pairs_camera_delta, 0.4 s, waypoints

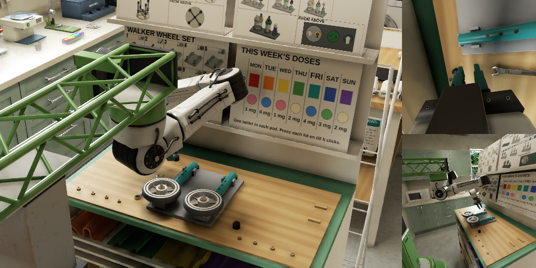R -104 73 1936, 35 72 60, -33 70 -64, 25. Base. Camera 1059, 1 -88 -47

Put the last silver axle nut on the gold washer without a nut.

position x=-16 y=-25 z=+74 rotation rx=-10.6 ry=-21.3 rz=-24.9 | base forward=+0 left=+0 turn_left=+0.0
